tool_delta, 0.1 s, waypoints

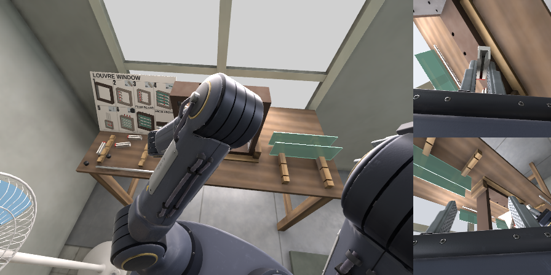R 401 372 246, -27 90 35, -80 0 -60, 81. L -37 604 419, 46 77 44, -63 63 -44, 15. Base. Camera 749, 0 78 62, 100 0 0

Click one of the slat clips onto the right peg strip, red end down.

R500500499499499500500 L526430542517517477485 B500500500
